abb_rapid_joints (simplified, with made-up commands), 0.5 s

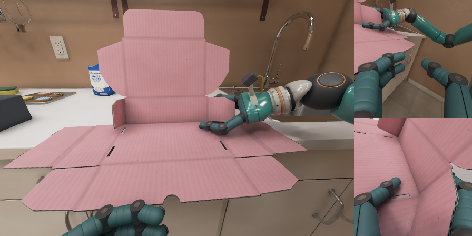R joints 33 43 -22 98 -84 49 -159, 518 -95 934, 35 86 -36, 92 -24 32, 52, tips 0 -30 144, 12 39 147, -12 39 146. L joints 16 59 -62 133 -120 -11 -102, 256 11 922, 38 -92 2, -89 -36 29, 28, tips 0 23 146, 12 -22 147, -12 -22 147. Torso joints 481. Base. Head -3 24. Camera 200 -4 1072, 92 -4 -40, -5 -100 0
T_ROB_R: MoveAbsJ [33.4,42.9,-21.7,98.2,-84.4,49.1,-158.9], v10, fine, tool0;
T_ROB_R: g_MoveTo 52.3;
T_ROB_R: Set_thumb [0.0,-30.2,144.0];
T_ROB_R: Set_index [11.5,39.5,147.1];
T_ROB_R: Set_middle [-11.5,39.1,146.4];
T_ROB_L: MoveAbsJ [15.5,58.5,-61.7,133.1,-120.5,-11.0,-102.1], v10, fine, tool0;
T_ROB_L: g_MoveTo 27.7;
T_ROB_L: Set_thumb [0.0,23.0,145.5];
T_ROB_L: Set_index [11.5,-21.8,146.6];
T_ROB_L: Set_middle [-11.5,-21.7,146.6];
Set_torso [481.4];
Set_base [0.0,0.0,0.0];
Set_head [-2.7,23.7];

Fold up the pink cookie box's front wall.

T_ROB_R: MoveAbsJ [32.9,42.7,-22.3,98.0,-85.8,48.5,-159.5], v30, fine, tool0;
T_ROB_R: g_MoveTo 55.8;
T_ROB_R: Set_thumb [0.0,-34.9,145.4];
T_ROB_R: Set_index [11.5,35.6,146.6];
T_ROB_R: Set_middle [-11.5,39.2,146.4];
T_ROB_L: MoveAbsJ [11.5,40.5,-54.9,121.7,-117.2,-7.4,-108.1], v150, fine, tool0;
T_ROB_L: g_MoveTo 28.2;
T_ROB_L: Set_thumb [0.0,23.3,145.6];
T_ROB_L: Set_index [11.5,-22.2,146.6];
T_ROB_L: Set_middle [-11.5,-22.2,146.6];
Set_torso [480.5];
